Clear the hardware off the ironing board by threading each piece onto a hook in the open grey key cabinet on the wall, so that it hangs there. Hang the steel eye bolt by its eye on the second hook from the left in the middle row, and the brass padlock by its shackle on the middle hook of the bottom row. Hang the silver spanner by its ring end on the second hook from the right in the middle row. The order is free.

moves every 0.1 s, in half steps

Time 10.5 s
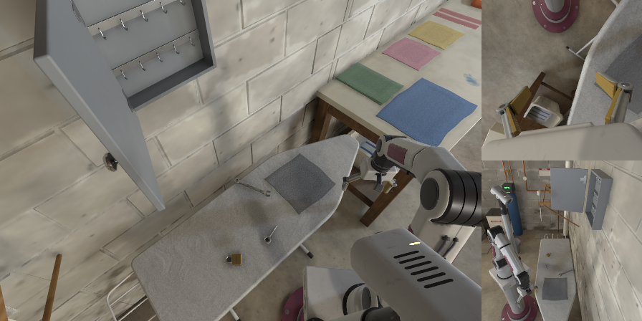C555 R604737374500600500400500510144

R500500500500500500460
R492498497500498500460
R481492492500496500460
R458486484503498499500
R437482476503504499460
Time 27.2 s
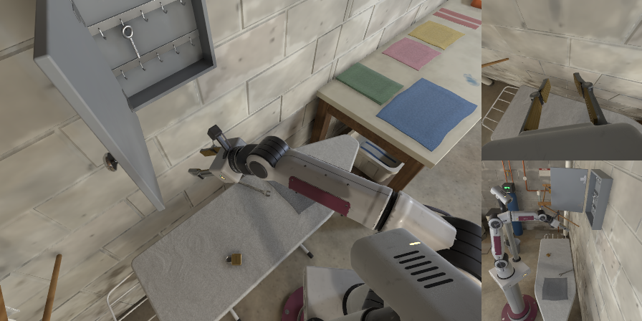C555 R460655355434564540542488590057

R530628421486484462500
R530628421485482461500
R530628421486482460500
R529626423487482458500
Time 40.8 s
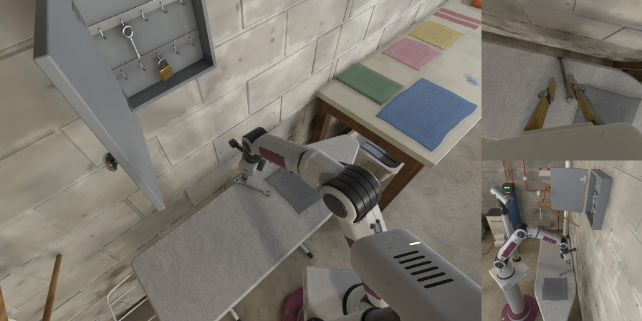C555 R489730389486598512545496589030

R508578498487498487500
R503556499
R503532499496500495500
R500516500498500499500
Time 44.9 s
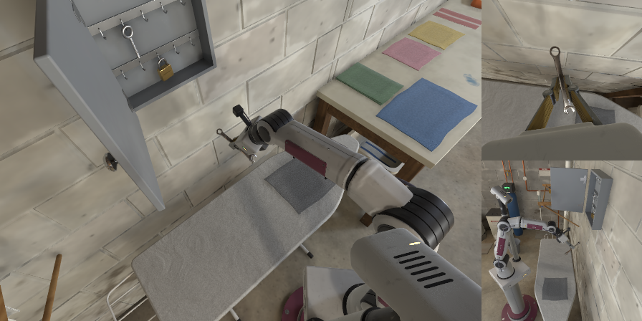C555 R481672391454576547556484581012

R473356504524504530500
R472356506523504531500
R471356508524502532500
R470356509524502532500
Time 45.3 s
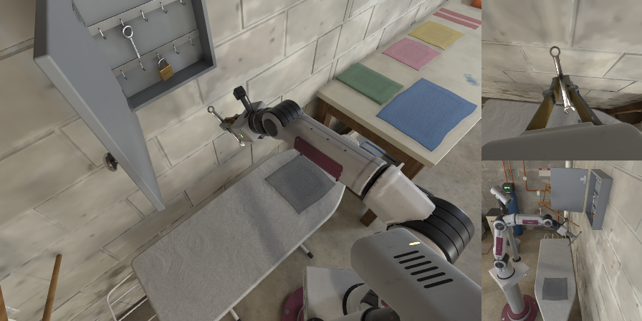C555 R477649392444560557561483578012

R469358511524502532500
R467358514521502533500
R465360518521502533500
R463360524521502533500
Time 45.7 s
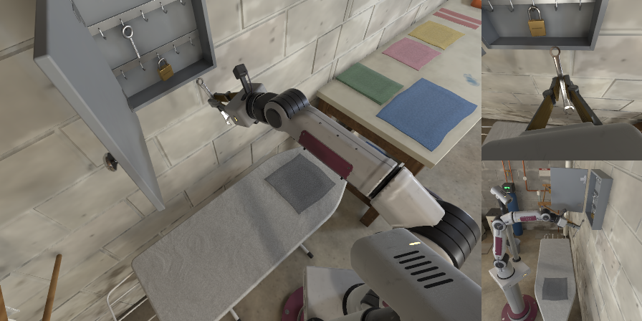C555 R472626394436542564565485575012

R460364529523502531500
R457368534523502531500
R456378538521502530500
R458394539519500526500
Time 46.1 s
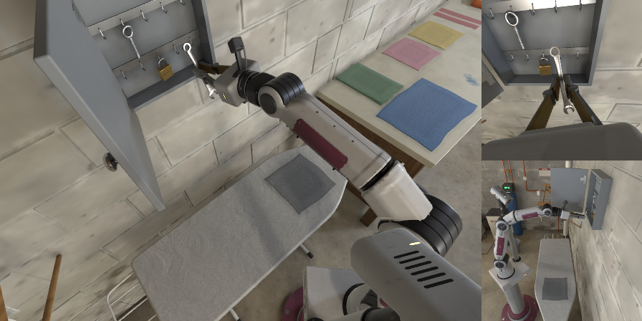C555 R465604399431522569568487572012

R460414539517500521500
R469436533513500516500
R476458525510500511500
R487476513
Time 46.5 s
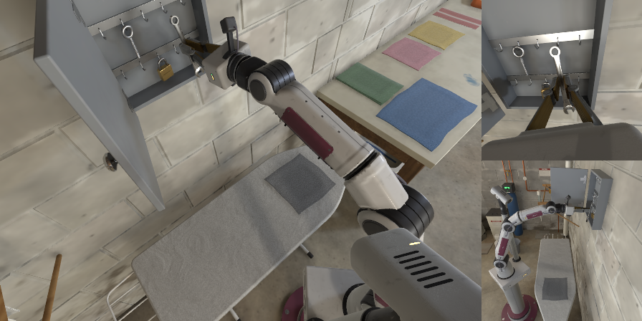C555 R459592405429510570569488571012

hold
R499496502502500501500
hold
hold
hold
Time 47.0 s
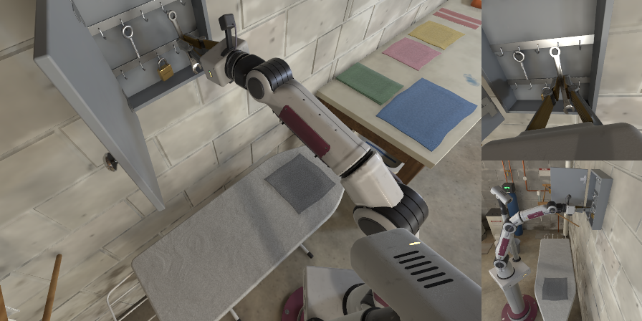C555 R459591406429508570569488571012

R500500500
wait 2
R493498510
R485498519
R481498526
R481500526502500501500
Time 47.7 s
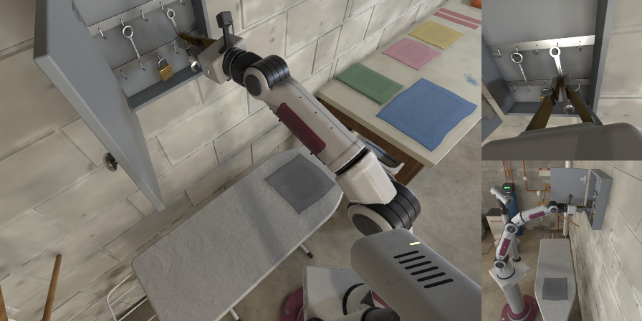C555 R457590408429509570569488571012

R484502521
R485504519
R489506514502500501500
R489508514503500502500
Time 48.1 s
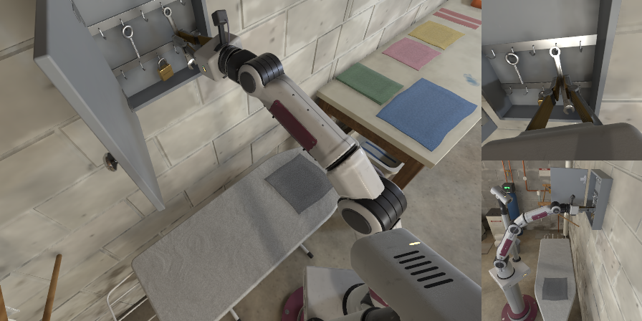C555 R454591412429508570569488571012

R492506509505500503500
R492506509504502505500
R494504506506502506500
R494504506
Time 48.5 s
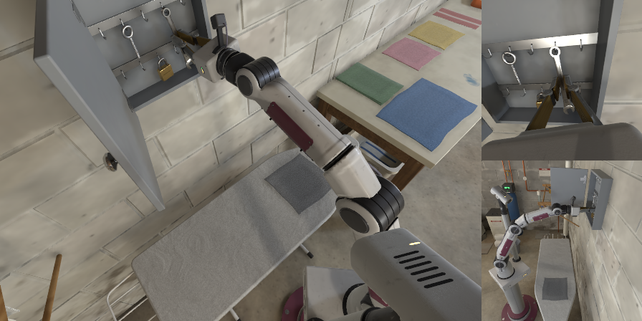C555 R453592413430504571570488570012

R497506505507500504500
R497506505
R497508505505500503500
R498508503504500505500
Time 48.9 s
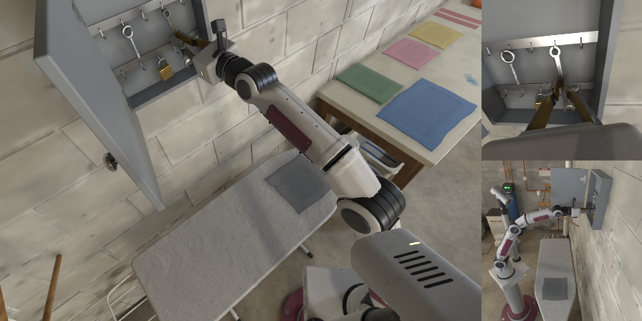C555 R452593414430501571570487570012

hold
hold
hold
hold
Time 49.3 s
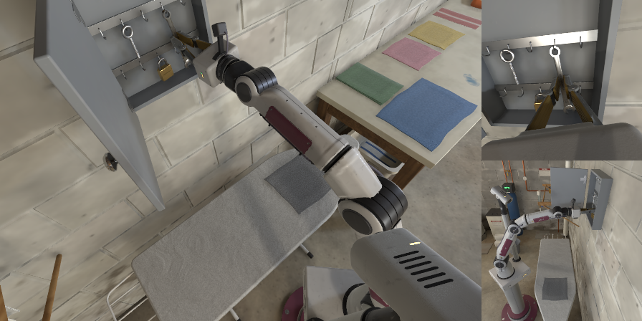C555 R452593414430499571571488570012

R499502502501500498518
hold
hold
hold
hold
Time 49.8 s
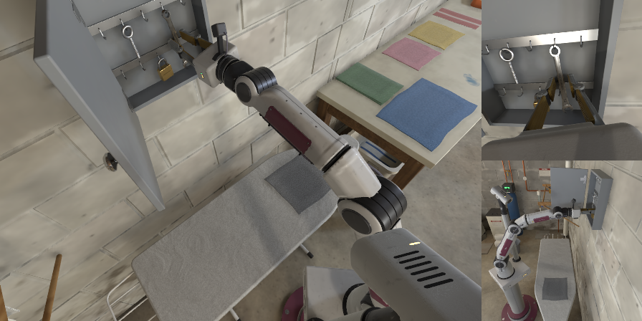C555 R452594414430499571570487570031

R501500498
hold
hold
hold
R508500488498500499500
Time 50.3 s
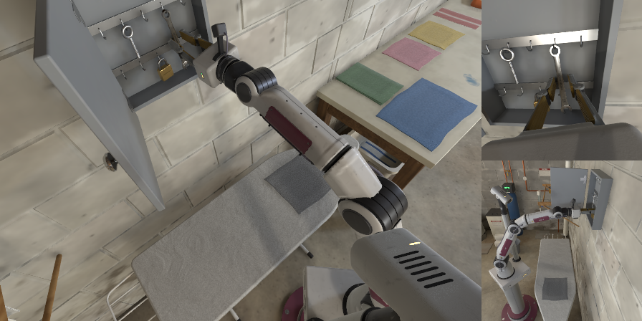C555 R452594414430499571570487570031

R519500474
R535496449497498498500
R546496430496498495539
R554490406494496494500
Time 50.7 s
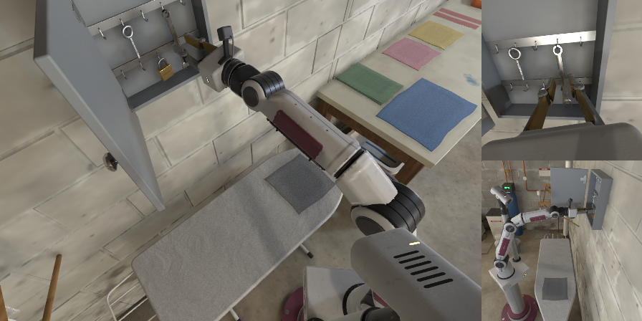C555 R457593408429500571570487570031

R553488393494494494500
R547486395
R537486407498492499500
R525490428
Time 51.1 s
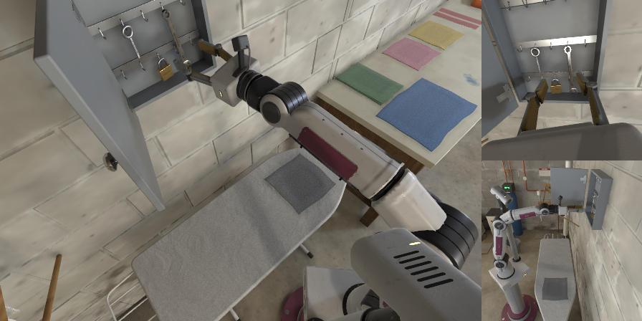C555 R464591391427503568568487572070

R518490447498494499500
R508494469
R504496486
hold
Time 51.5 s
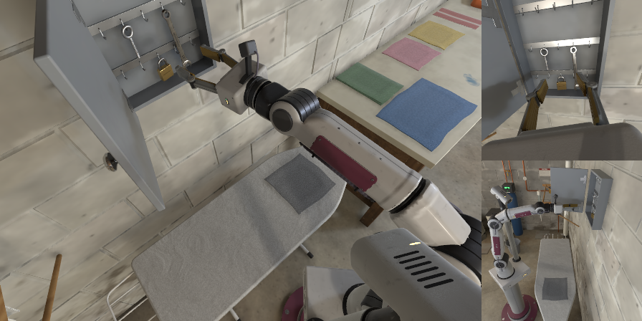C555 R467590384426504567566487574070

hold
hold
hold
hold
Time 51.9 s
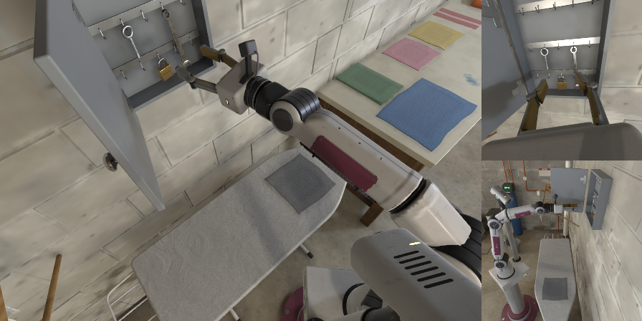C555 R467590384425504567566487574070

hold
hold
hold
hold
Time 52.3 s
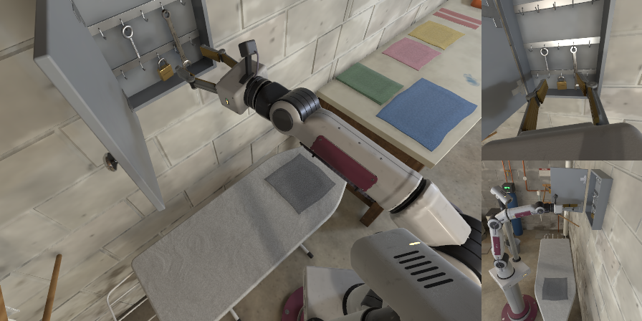C555 R467590384425504567566487574070

done
